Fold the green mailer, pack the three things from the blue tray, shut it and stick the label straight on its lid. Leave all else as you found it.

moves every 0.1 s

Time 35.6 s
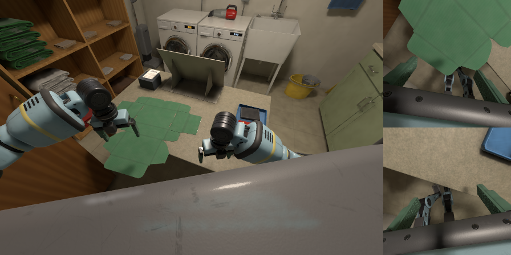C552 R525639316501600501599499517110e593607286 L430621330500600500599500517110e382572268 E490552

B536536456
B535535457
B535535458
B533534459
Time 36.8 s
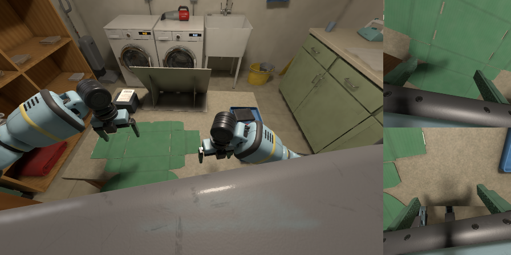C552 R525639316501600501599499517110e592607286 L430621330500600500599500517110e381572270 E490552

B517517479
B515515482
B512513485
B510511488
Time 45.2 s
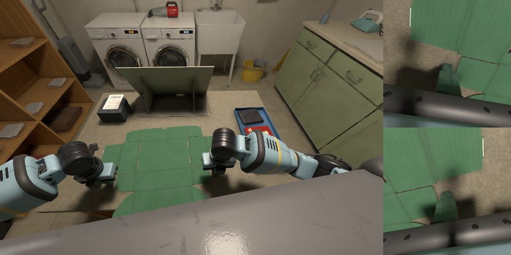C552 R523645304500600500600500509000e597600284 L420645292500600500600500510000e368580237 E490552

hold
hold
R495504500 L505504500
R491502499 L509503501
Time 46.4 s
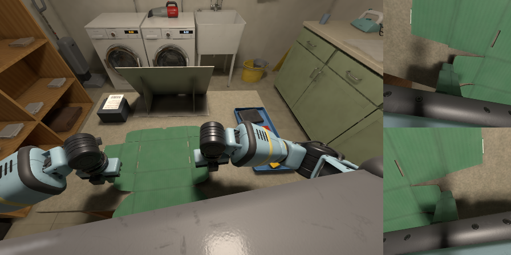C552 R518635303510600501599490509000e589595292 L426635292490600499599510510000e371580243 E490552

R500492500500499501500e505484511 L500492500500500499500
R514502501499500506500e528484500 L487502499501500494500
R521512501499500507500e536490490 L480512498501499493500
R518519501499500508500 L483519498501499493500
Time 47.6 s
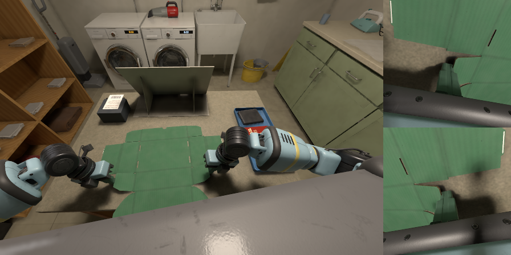C552 R518641304469595497595531509000e607592284 L425642292530595503595470510000e365578230 E490552

R484488498499500516500 L517489501502500484500
R482488497499500512500 L520489502502500488500
R481491497499501508500 L520491502501500492500
R480491498499501506500e492502505 L519490502501500494500
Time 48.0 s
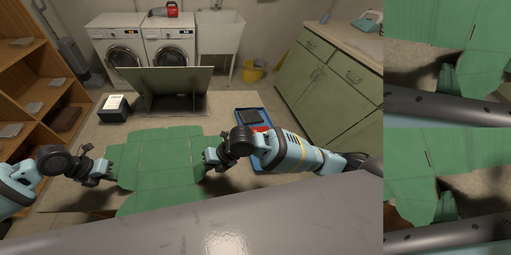C552 R512637303455589496589545508000e609592281 L432638293544590505589456509000e365578228 E490552

R479494498499500505500 L522493502500500495500
R477496498500500504500 L523496503500500495500e505506510
R472496497500500504500 L527498503
R470499497499500503500 L530499503501500497500
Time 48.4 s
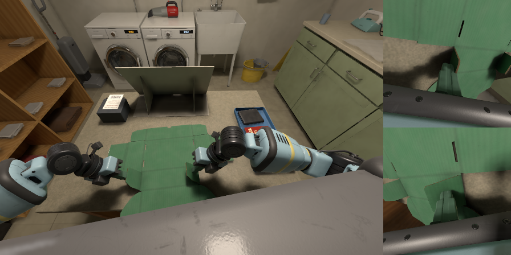C552 R500634301449586495586551508000e603595284 L444635294550587505586450509000e367580231 E490552

R473504497500500503500 L527504503501500497500
R479512498500500502500 L521513502500500497500
R485515498500500502500 L515515501
R490513499500500502500 L510513501500500498500
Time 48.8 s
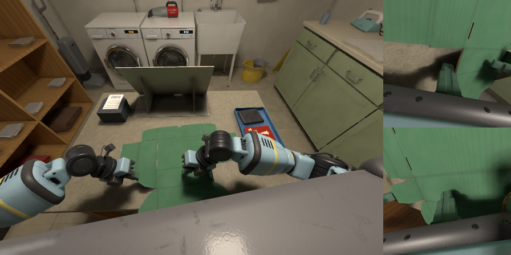C552 R492639301447584495584554508000e595600284 L452639295553585505584447509000e371586235 E490552

R494510499 L506510501
R497508499500500501500 L504509500
R499505500 L502506500
R501500501500500499500 L500500500500500501500
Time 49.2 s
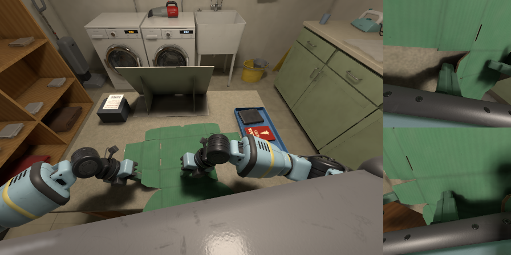C552 R491642300446584495584554508000e594601283 L453642295554584505584446509000e373588235 E490552

R505484501501500494500 L496484500500500507500
R509468501501500487500 L490468499499500513500
R516461503502500482500 L483460500498500517500
R522463507502500480500 L476462502497500520500
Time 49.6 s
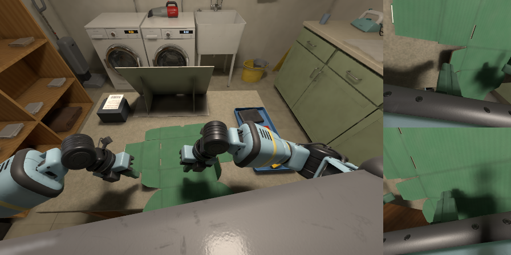C552 R496629301464593497593536509000e590596291 L448629295536593504593464510000e371583240 E490552

R532471517502500479500e493470526 L466471510497500521500
R539483528502500479500e500470521 L457482519498500520500
R541492539501500481500 L452490529498501519500
R538498545501500484500 L454497536498501516500
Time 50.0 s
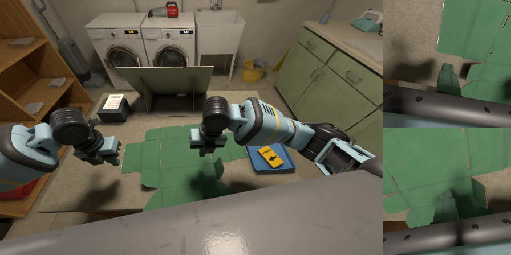C552 R512622315492600499599508509000e590584300 L429622305508600501599492510000e372575249 E490552

R528502551501500489500 L464502544498500511500
R516505556501499494500 L473505552499500506500e515494527
R507508559 L480507556e520494530
R503509560 L484508558
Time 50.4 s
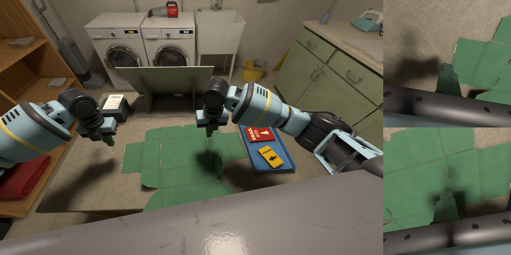C552 R519624339500600499600500510000e588578304 L418624327500600499600500510000e378573260 E490552

R502508558 L487508557
R501508555 L487508554
R500506537 L491505536
R500503515 L497503515
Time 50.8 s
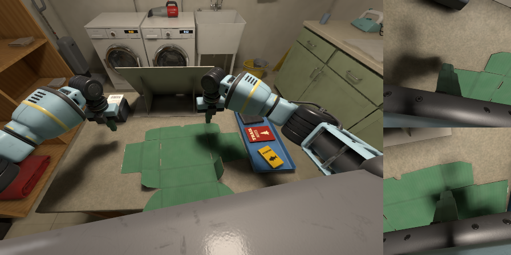C552 R520627357500600499600500510000e578575307 L414627345500600498600500510000e390571272 E490552

L500501502
hold
R499500498 L501501499
R494502480 L510504483
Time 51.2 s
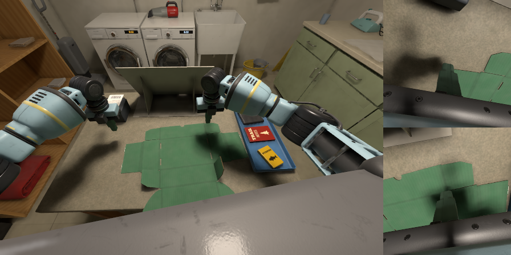C552 R519627357500600500600500510000e578575308 L414627344500600499600500510000e390571272 E490552

R489503455e514510493 L521506461500499500500
R486504440500499500500e516513491 L527507446e475512471
R487505438500498500500e512514490 L529506443e478510472
R491510442 L529508443500499500500e483510474
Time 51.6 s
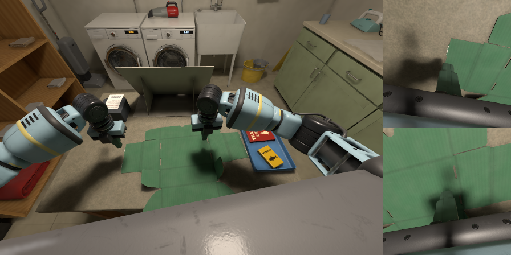C552 R514629332500600501599500512000e584580304 L426630322499600500599501511000e381576262 E490552

R496514447 L529508444
R500517450 L529508444
R503518453 L529509445
R503519463 L524512456499499500500
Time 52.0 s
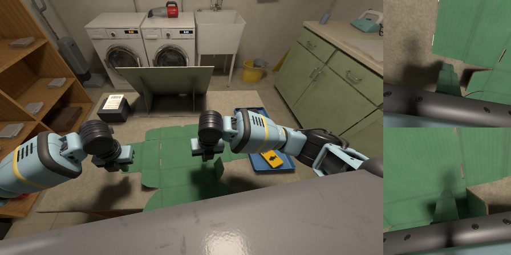C552 R514637312500600500599500512000e588588298 L438634299499600501599500512000e377581253 E490552

R502519475 L518517472
R501519487 L512523486
R500518496 L507526496
R500513499 L510520501500500495500
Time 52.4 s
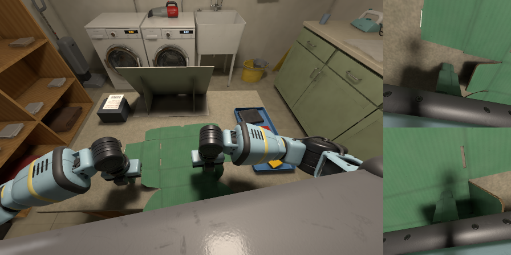C552 R514644307500600500599500512000e590592294 L443643293500600500599500512000e379586250 E490552

L516511502501500490500
L516503503502500485500e494501491
L513497503502500483500
L512493503503500482500
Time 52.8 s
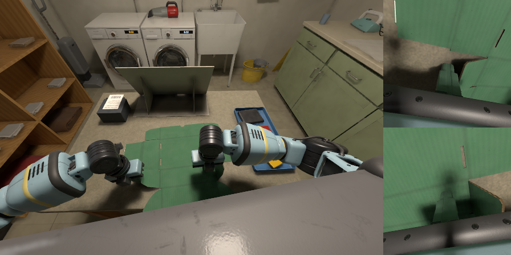C552 R514644307500600500599500512000e590592294 L449644294522597502597478512000e377587246 E490552

L511490502503500481500
L510488502502500484500
L511487502501500488500
L515488503501500491500
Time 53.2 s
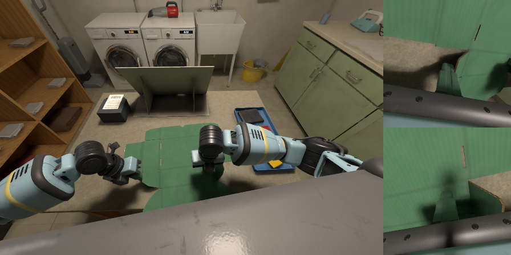C552 R514644307500600500599500512000e590592294 L454638295542590505590457511000e374587241 E490552

L518490503501500494500
L521493503501500495500
L522495503501500496500
L525497503500500496500
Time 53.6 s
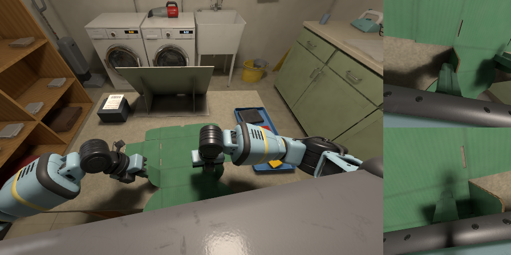C552 R514644307500600501599500512000e590592294 L462635296548587506587451511000e377589243 E490552

L532498504500500496500
L530505504500500497500
L523511504501500498500
L516514503501500498500
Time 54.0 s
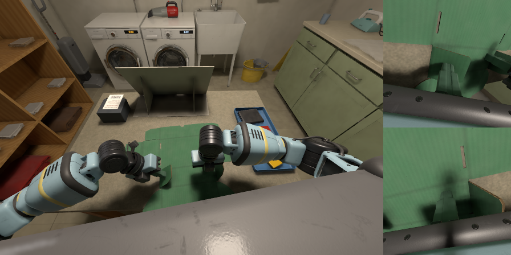C552 R514644307500600500599500512000e590592294 L474638297552585507584448511000e384594247 E490552

L511513502500500498500
L507512501500500498500
L505510501
L503507501e501500501
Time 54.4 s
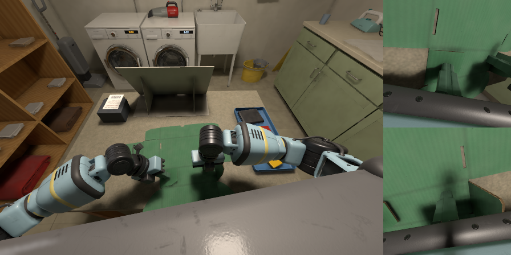C552 R514644307500600501599500512000e590592294 L477642298554584507583446510000e386597247 E490552

L502508501
hold
hold
R502483500e503492505
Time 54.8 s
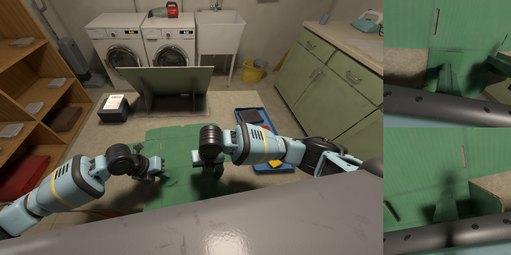C552 R514643307500600500599500512000e590592294 L477642298554584507583445510000e386597248 E490552

R505461500e505483510
R506447502e505477514
R510451501499500501500e509470515
R526469503499500505500e534472500
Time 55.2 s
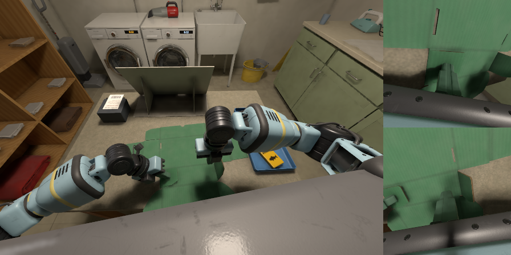C552 R518623307498600500599502512000e593583300 L477642298554584507583445510000e386597248 E490552

R544488504498500509500
R552498504498500512500
R548501505498500512500
R535511504498500512500
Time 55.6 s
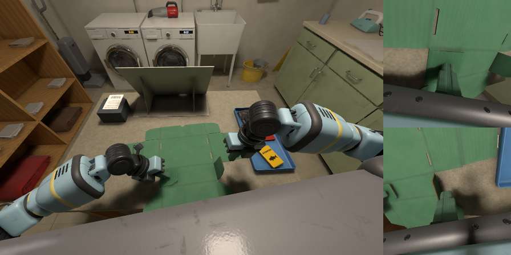C552 R539622308481598498598519512000e619574286 L477642298554584507583445510000e386597248 E490552

R521522502498500513500
R507533501498500513500
R497537501498500513500
R490527500499500512500
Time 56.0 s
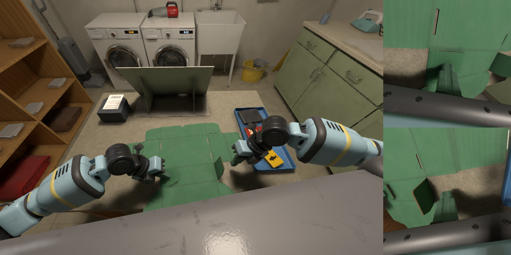C552 R541636308462593495592538511000e628574275 L477642298554584507583445510000e386597248 E490552

R486512499499501510500
R483500498499501507500
R481495498499500505500
R479494498499500505500
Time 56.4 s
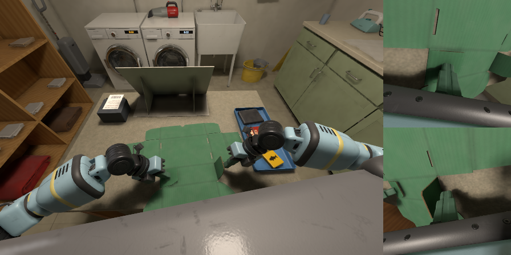C552 R534636307454589494588546510000e627578274 L477642298554584507583445510000e386597248 E490552

R477495498499500505500
R473497497500500504500
R472498497500500502500
R474505498500500502500
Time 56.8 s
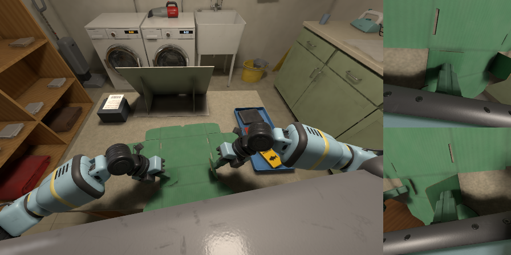C552 R522635306449586494585552510000e621583278 L477642298554584507583445510000e386597248 E490552

R479512499500500503500
R485515498
R490514499499500502500
R494511499
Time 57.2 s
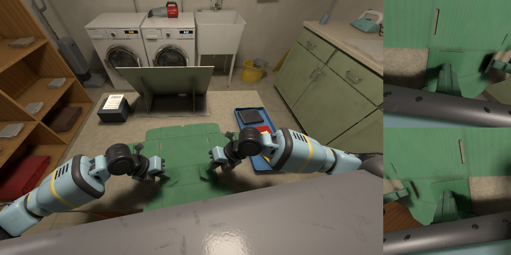C552 R516640305446584493583554510000e616588279 L477642298554584507583445510000e386597248 E490552

R497509500
R498505500
R499501501500500499500 L501505500500500501500
R503488501501500494500 L497491500499500506500
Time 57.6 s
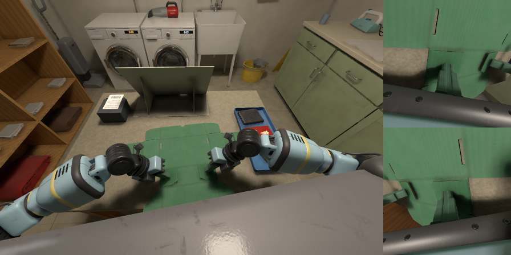C552 R515641305447585493584553510000e615589278 L477642298553584507584446510000e386596248 E490552

R508473502502500489500 L492474499498500513500
R513463503502500484500 L485460500498500517500
R517463506502500482500 L478460500497500519500
R516470517502499480500 L467469508497500521500
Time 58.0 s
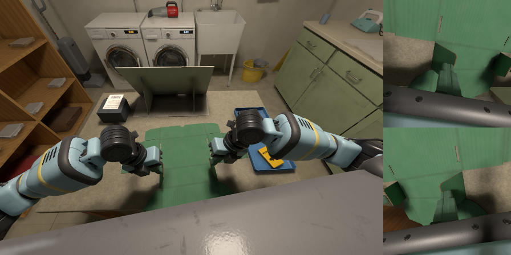C552 R521626307469595497594532511000e612583286 L469626298530595504595470512000e387589258 E490552

R515478530502499479500e476478532 L457479517497500521500
R509486543502500480500e471478533 L450489527497500519500
R503493552502500482500 L449496535498500517500
R493501552502500487500 L460502543498500511500
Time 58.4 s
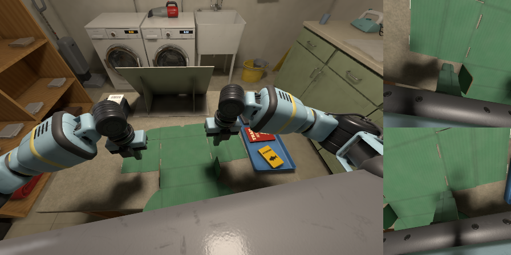C552 R524621326496600499599504512000e600575300 L449623311504600500599496512000e386578264 E490552

R483505550501500493500 L471504551499500506500
R476509549 L478506556e516489520
R472511548 L482508559e521489522
R472511546 L485508558e526491523
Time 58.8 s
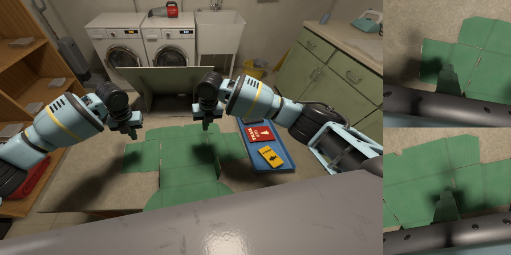C552 R514624347500600499599500512000e582574307 L439625335500600499599500512000e392574273 E490552

R474510543 L486508554e529491523
R482508529 L491506536
L497502515
hold
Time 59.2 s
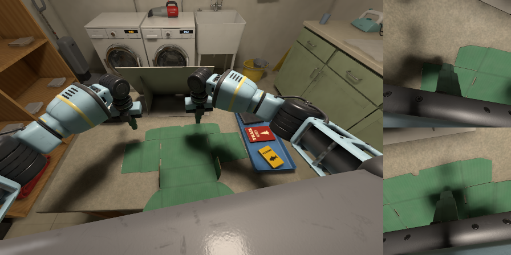C552 R508626357500600499599500512000e569572310 L436627347500600499599500512000e401571279 E490552

hold
L500501500
R500501501
hold
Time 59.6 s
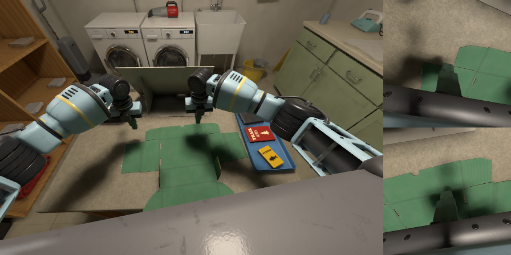C552 R508626357500600499599500512000e569572310 L436627347500600500599500512000e401571279 E490552

L500501500
hold
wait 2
R499518500 L501518501
R499535500 L502534501
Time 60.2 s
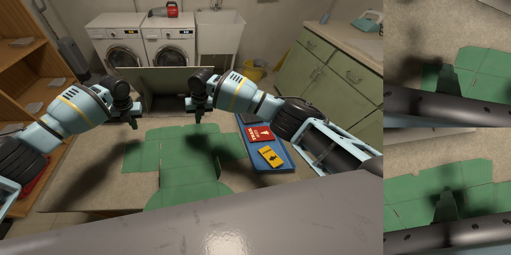C552 R508629357500600500599501512000e568573310 L436630348500600500599500512000e402572280 E490552

R499539500 L503538500
R499528501 L503529502
R499522500 L503523501
R500517499 L502518500
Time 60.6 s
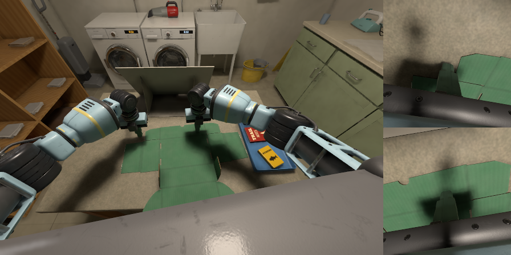C552 R508643357500600499599500512000e566579308 L437644348500600499599500512000e406578279 E490552

R500509500 L500509500
hold
hold
L505504501
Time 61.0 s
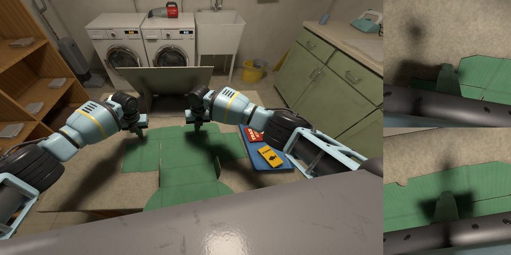C552 R508644358500600500599500512000e565579308 L437646348500600500599500512000e407579279 E490552

L509503501
L512503502
L513502502
L511496501
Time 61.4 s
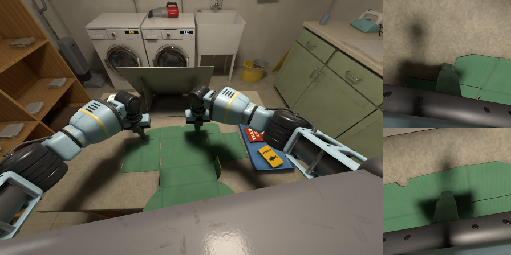C552 R508644358500600500599500512000e565579308 L440645349499600500599501513000e409579280 E490552

R500506500 L506489501500500500500
L507483501500500502500
L509481502499501504500
L512481502499501505500e508487509
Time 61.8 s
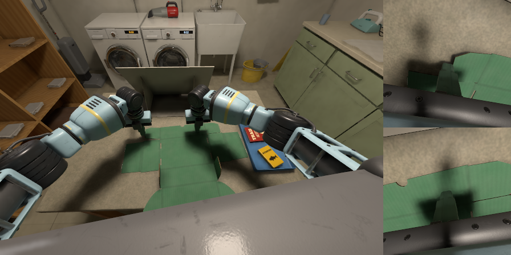C552 R508644358500600500599500512000e565579308 L441640349495600499599505512000e410576282 E490552

L512482502500500505500
L500490500500500500500
L486501499500500495500
R500506500500500500500 L478513498501500493500
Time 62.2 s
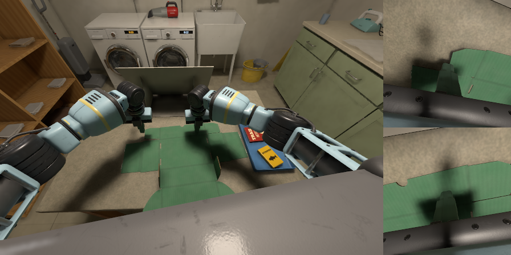C552 R507644358500600500599500512000e565579308 L440636349493600499599507513000e408574282 E490552

L482520499501500492500
L492523500501500492500
L502520501501500493500
L511513502501500494500
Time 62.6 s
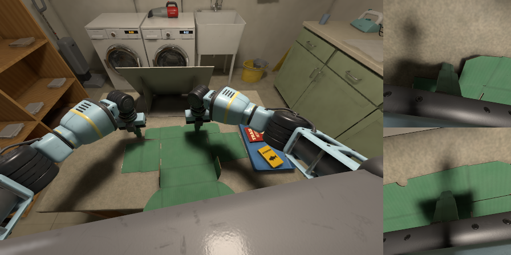C552 R508644358500600500599500512000e565579308 L436644348503600500599497512000e404579278 E490552

L515505503501500493500
L516499503501500488500
L514497502502500483500
L511493502503500481500
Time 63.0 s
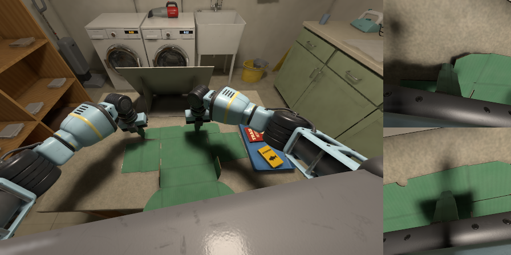C552 R508644358500600500599500512000e565579308 L441645349521598502597479513000e404581276 E490552

L514490502503501481500
L516488503502501485500
L519488503501500488500e498501499
L523490503501500492500
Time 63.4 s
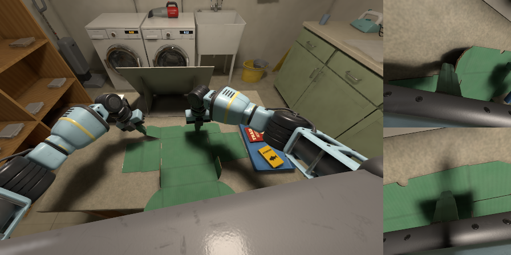C552 R508644358500600500599500512000e565579308 L447639349542591505590458511000e401583274 E490552

L520492503501500495500
L521493504500500495500
L523496504500500495500
L527498504500500496500
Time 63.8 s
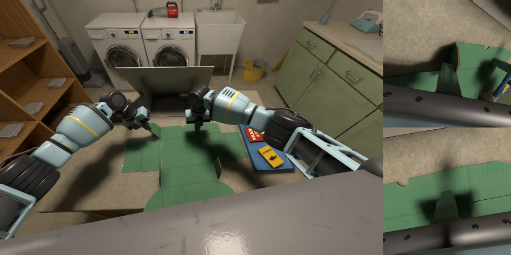C552 R508644358500600500599500512000e565579308 L455636351548587506587451511000e404583275 E490552

L532500504500501497500
L527507504500500498500
L522512504501500497500
L514515502
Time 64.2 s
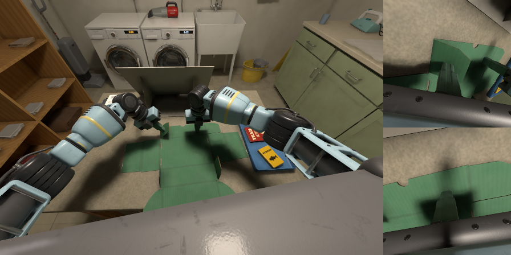C552 R508644358500600500599500512000e565579308 L467638352552585506584447511000e411585277 E490552

L510514502500500498500
L506512502
L504509501500500499500
L502506501
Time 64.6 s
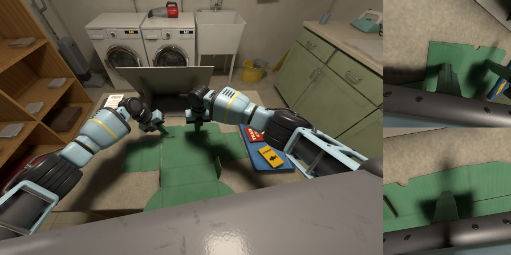C552 R508644358500600500599500512000e565579308 L470642352554584507583446511000e414587278 E490552

L501507501
hold
hold
R503495500e506495502
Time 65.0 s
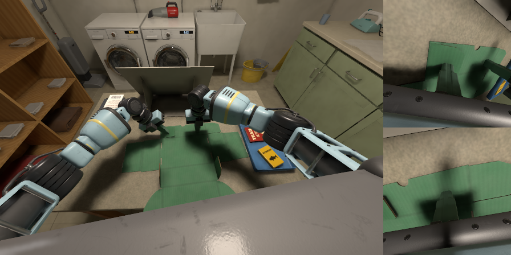C552 R508643358500600500599500512000e565579308 L470643352554584507583445511000e414587278 E490552

R510486502
R525484507
R539492508 L501507500
R548497509
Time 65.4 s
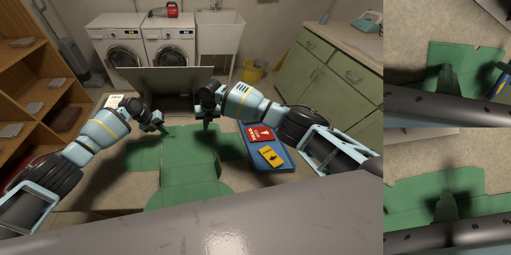C552 R521638360500600500599500512000e575577308 L470643352554584507583445510000e415587278 E490552

R551500510
R549503510
R542504509e526495494
R527508506
